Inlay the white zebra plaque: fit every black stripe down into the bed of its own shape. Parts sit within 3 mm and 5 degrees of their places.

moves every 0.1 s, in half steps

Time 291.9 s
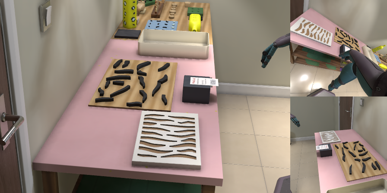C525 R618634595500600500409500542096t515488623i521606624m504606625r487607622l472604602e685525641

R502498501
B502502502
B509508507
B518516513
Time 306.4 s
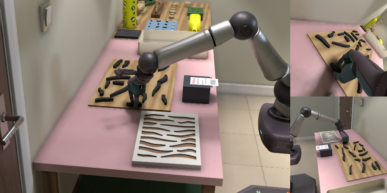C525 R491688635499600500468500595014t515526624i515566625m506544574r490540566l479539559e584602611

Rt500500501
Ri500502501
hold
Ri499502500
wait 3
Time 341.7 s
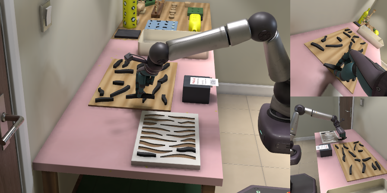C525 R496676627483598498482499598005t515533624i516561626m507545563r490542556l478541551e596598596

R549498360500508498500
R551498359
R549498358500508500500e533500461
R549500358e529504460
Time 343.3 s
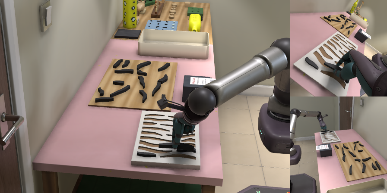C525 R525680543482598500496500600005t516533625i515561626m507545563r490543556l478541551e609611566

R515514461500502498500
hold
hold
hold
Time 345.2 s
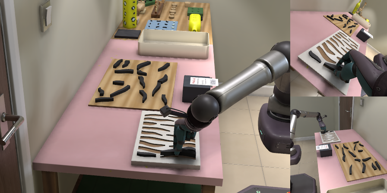C525 R526684540483599499492499600005t516533625i515561626m507545562r490543556l478541551e609613564

R502512501
R502514501
R502518501
R502514501
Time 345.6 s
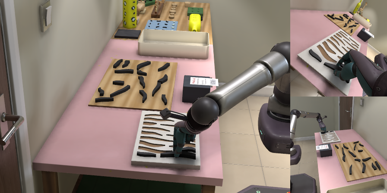C525 R526686540483599499491499600005t516533624i515561626m507545562r490543556l478541551e609613564

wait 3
R502502501t500505499i501495499
R502498501t500500501i500499500
Rt500498500i500502500
R500496502t500496500i499504500
R500490502t500494499i500505499m500500502r500499502l500499501
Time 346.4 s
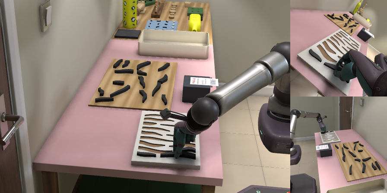C525 R526686540483599499491500600009t516530625i515564626m507545563r490543556l478541551e609613564

R500482502t499494499m500497504r500499504l500499504
R502476501t499498500m500499505l500499503
R502474501t500495500i500505500m500498505r500499506l501499505
R504478499502494491500t500496500m500500506l501499504
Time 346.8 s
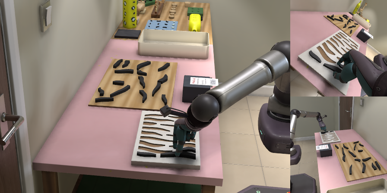C525 R526683540483599499491499600016t515525624i515569625m507543569r490541562l478540556e609613564

R508486498501486481500r500499505l501499504
R509492496503480472500m500501504r500500502
R509496496503472470500r500500502
R507498496505442478500
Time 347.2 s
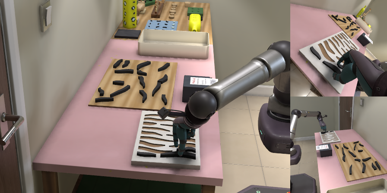C525 R527682540496600500480499598019t515523624i515571625m507543573r490541566l479539559e607613565

R504498499503408489500
R504498501501380496500
R504498501500366498500
R504498501500360500500
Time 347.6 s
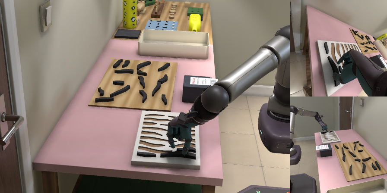C525 R527682540501600500428501569020t515522624i515571625m507544574r490541566l479539559e614603573

R506498499500362502500
R506498499500382502500
R506498500499408502500
R504504501499442502500
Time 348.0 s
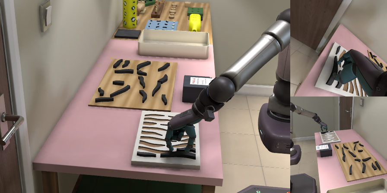C525 R527682540501600501401500515020t515522624i515571625m507544574r490541566l479539559e618593587

R502512501
R502522501
R502526500
R502532501
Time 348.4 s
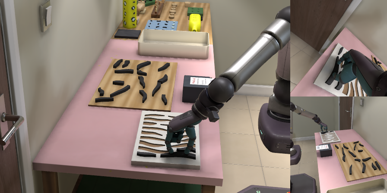C525 R527684539499600500400499507019t515522624i515571625m507544574r490541566l479539559e618591589

R502538501
R502538501
Rr500500499
hold
Rm500500499l500500499
Rr500500499
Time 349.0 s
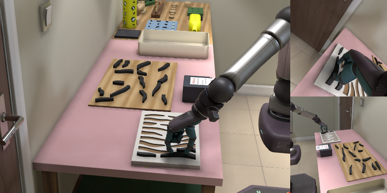C525 R527684539499600499400499507020t514522623i515570625m507544573r490541565l478539558e617592589

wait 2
R505520503
R504500507t500499501i500502501m499500501
R499480529504496499500t500498501i500503501r500500501l501500501
R494464557504492499500t500497501i500504501m500500502
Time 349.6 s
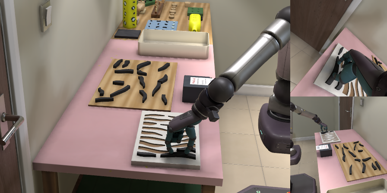C525 R527684540500600500400500506021t515522624i515571625m506543573r490540565l478539558e618591590

R488456598504488499500m500500501r500500501
R482460626504484499500
R481474645504482499500
R479482654504480501500
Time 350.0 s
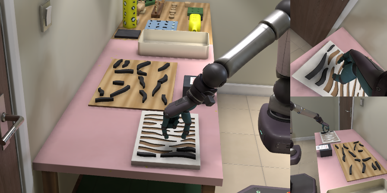C525 R525678556500600502400500498024t515520625i515574626m506543574r490540566l479539559e620587601

R480486656504480501500
R480488656504478501500
R478492658504478501500
R478494658504478501500i500499500
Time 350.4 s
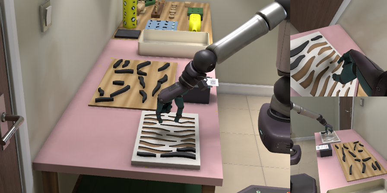C525 R521676580500600504401500487024t515519625i515574626m506543574r490540566l479539559e621584613

R478494658504478501500
R478494658505478503500t500501500
R478496658505478503500
R479496660505478503500t500502499i500497499
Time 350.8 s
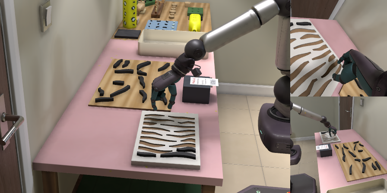C525 R517676604499600506403500476023t515520625i515574626m506543574r490540566l479539559e621583621

R479496660505478503500t500502500i500498500
R479498660505478503500
R478498658505478503500t500505499i500495499m500500499r500500499
R478500658505478503500t500503500i500497500m500501500r500500501
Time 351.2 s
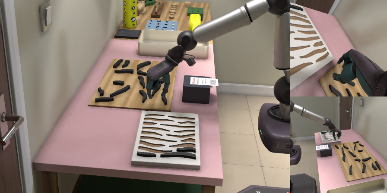C525 R512676629497600508406500465019t515523624i515571625m506543574r490540566l479539559e617584630

R480500658505478503500t500504499i500495499m500500499r500499500
R480500658505478503500t500501500i500499500m500500501r500500501
R480502658505478503500t500503499i500496499m500499500r500500499
R480502658503478503500t500498500i500502500m500500501r500501500
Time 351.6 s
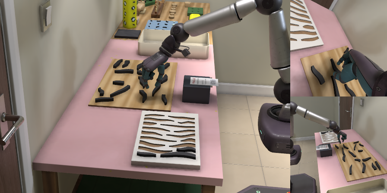C525 R508676653495599510411500455014t515526624i515568625m506543574r490540566l479539559e611587640

R479504660503478503500t500502500i500497500m500501500r500500499
R481506660503480503500t501506499i501494499m500500497r500500497l500501498
R480506658505480503500t501510498i501490498l501500497
R480508658505480503500t500497501i499503501m500500501r500500501l500500501e447564586
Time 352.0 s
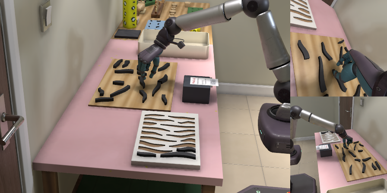C525 R504677677492599511417500445006t516531623i516562624m506543571r490540563l479539557e603594653

R480510656505478503500l500500502
R479512654505478503500l500500502
R481516645503480503500
R484518632503482503500
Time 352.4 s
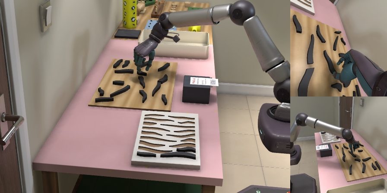C525 R500678701490599512424500435015t515525624i515568626m506544574r490540566l479539559e595606667

R489522604502486501500
R492522576502490501500
R497516544
hold
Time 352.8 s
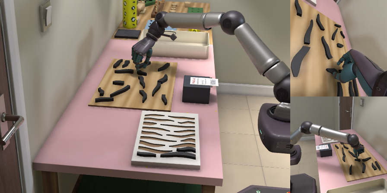C525 R498682715488599512428500431015t515525624i515568626m506544574r490540566l479539559e590618676

hold
hold
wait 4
R501498496
hold
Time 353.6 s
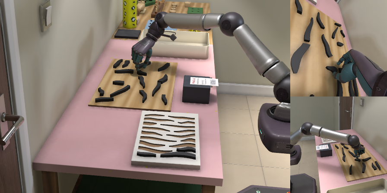C525 R498682716488599512428500430015t515525624i515568626m506544574r490540566l479539559e590619677

hold
hold
R501498498
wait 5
R504506499
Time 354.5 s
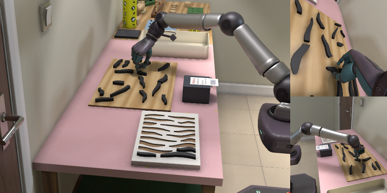C525 R498682716488599512428500430015t515525624i515568626m506544574r490540566l479539559e590619676

R506514499
R506520500500498500500
R504522499
R502518500
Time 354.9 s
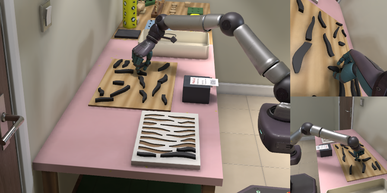C525 R499685716488599512429500430015t515525624i515568626m506544574r490540566l479539559e590619677

R501514498t500506500i500494500
R502508500
Rt500506500i501493500
R502502500t500505500i501493500
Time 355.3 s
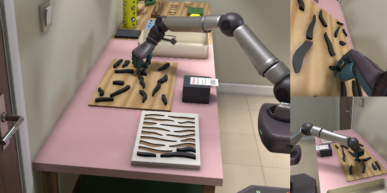C525 R499687716488599512429500430007t515530625i515563626m506544574r490540566l479539559e590620677

Rt500501499i500497499
Rt500505498i501493497m500500499r500500499l500500499
Rt501509497i502491496m500500497r500500497l501500497
hold
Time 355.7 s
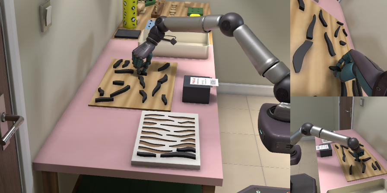C525 R499687716488599512429500430006t515531624i516561625m506544572r490540564l479539558e590620677

Ri501492498m500500497r500500497l501501497
R501496498m500500497r500500497l501500497
R501480498m500500497l500500498
R502462493500502500500m500500497r500500497l500500498
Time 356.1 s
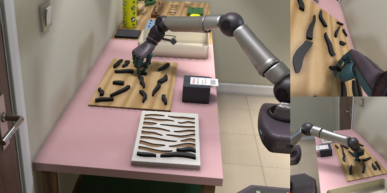C525 R499686716488599512429500430006t515531624i516561625m506544569r490540561l479539554e590620677

R508452467500514500500
R515452436500528500500m500500497r500501497l500501498
R523462405500540500500
R530472389500548500500m500500497l500501498
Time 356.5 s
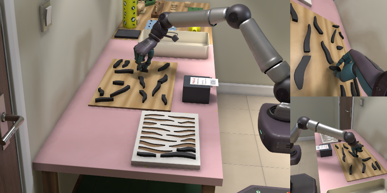C525 R501679706490599513420500441006t515531624i516561625m507544565r490541558l479540552e594609670

R532480381502552500500m500500497r500501499
R533486378502554500500
R533488376500554500500
R533490376500554500500m500501499r499501499l500501500
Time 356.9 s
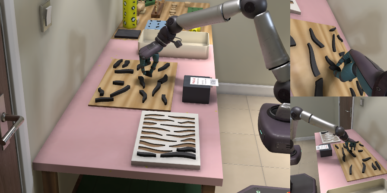C525 R506677688494599516406500466006t515531624i516561625m507544563r490542557l478541551e603594653

R533492376500554500500
R533492376500554502500
R531492379500554502500
R530492381500554502500
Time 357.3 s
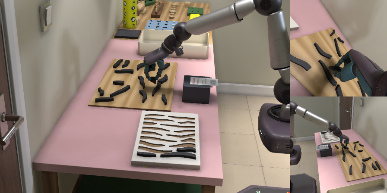C525 R511677669499598518400500494007t515531624i516561625m507545562r490542556l478542551e611587636

R528494384500552500500
R529494385498552500500
R529494385498552500500e529494404
R528496384498552500500
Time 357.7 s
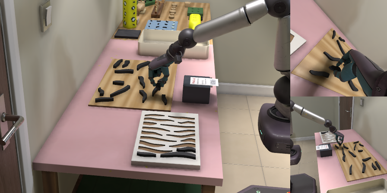C525 R516676652504599517402501521007t515531624i516561625m507545562r490542556l478542551e616584621

R528496382500552502500
R528496382500554502500
R529496379502554501500
R529496379500556502500
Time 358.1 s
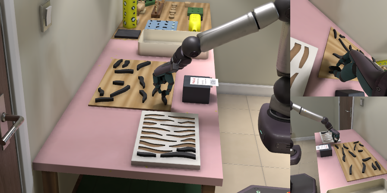C525 R520676633508599515412500547007t515531624i516561625m507545562r490542556l478542551e620585608

R531496379500556500500
R531498379500556500500t502509498r500501499
R531498379500556500500
R531500379500556500500
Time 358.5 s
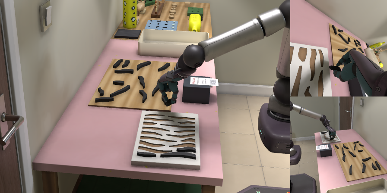C525 R525676614512599512430500571007t516531624i516561626m507545562r490543556l478542551e621587598

R531502379500554500500
R531504379500554500500
R533504378500554500500
R533506378500554498500
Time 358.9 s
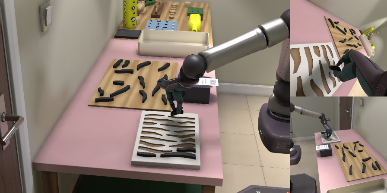C525 R530676595514599508454499589007t516531624i516561626m507545562r490543556l478542551e619592586

R533506378500554498500
R532510381500554498500
R530512383500554500500
R530514389500550500500
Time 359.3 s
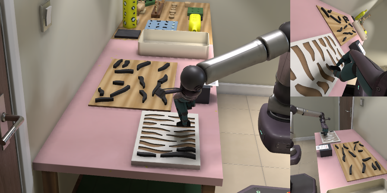C525 R535678577516599504481499598007t516531624i516561626m507545562r490543556l478542551e616600576

R525518405498542500500
R521520427498532499500
R515518453498522499500
hold
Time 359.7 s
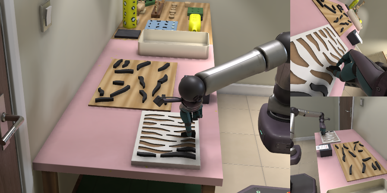C525 R538681565517599501498500600007t516531624i516561626m507545562r490543556l478542551e612607569

hold
hold
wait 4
R503498503
hold
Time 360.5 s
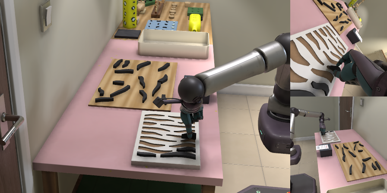C525 R538681564517599500499500600007t516531624i516561626m507545562r490543556l478542551e612607568

hold
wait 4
R499506504500498500500
R498512507501494498500
R498514507
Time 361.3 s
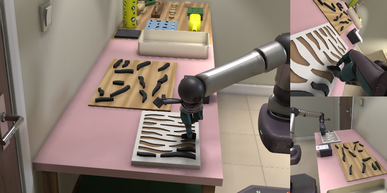C525 R538682565517598500498500600007t516531624i516561626m507545562r490543556l478542551e612608568

R501514506
R503512503500498500500
R502512501
R502514501
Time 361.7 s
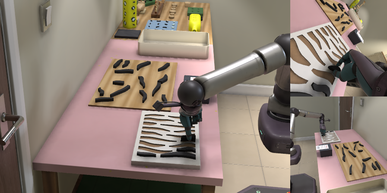C525 R538684565518598501497500600007t516531624i516561626m507545562r490543556l478542551e611608568

R500516502
R502514501t500508498
hold
hold
R502508501
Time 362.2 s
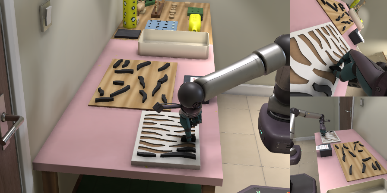C525 R538686565518598501497500600007t516531624i516560625m507545562r490543556l478542551e611608568

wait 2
R502504501t500504499i500496499
R502498501t501500500i501500500
Rt500498500i500502500
R502496501t500496500i500504500
R502490501t500496500i499504500
R502482501
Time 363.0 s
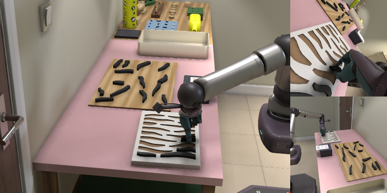C525 R538686565518598501497500600012t516527624i515564625m507545562r490543556l478542551e611608568

R502476501t500499500i500502500m500499505r500498504l501498502
R502472501499500502500m500498507r500499503l500499503
R504478499499494511500i500501500m500499505r500498507l500498506
R505486497499486521500t499505500i500495500m499500508r500499508l501499507
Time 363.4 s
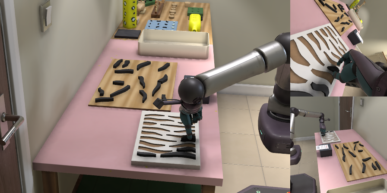C525 R538682565517599501496500600014t516526624i515567625m507543568r490541560l478540555e612607569

R507494494499480527500r500499506l501499505
R507496494497474530500i500495500
R505498497496448524500i500499500
R504498499495420514500i500498500m500500499
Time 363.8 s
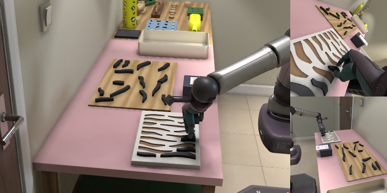C525 R538681564503600501482500598006t515531624i516561626m506544574r490540566l479539559e621602571

R502498500498396507500t500503500i500499500m501500500
R502498500499384502500t500501500i500498500
R502498500500378502500t500502500i500499500m500500501
R504498499500378502500
